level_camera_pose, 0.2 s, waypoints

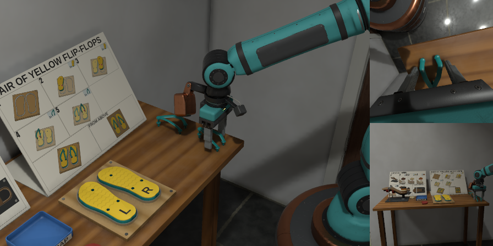R 94 797 1098, 0 100 0, -54 0 -84, 66. Camera 827, 0 56 83, 100 -1 0
R523699524500600500446500416066

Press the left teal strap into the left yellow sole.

R523699524500600500446500416033
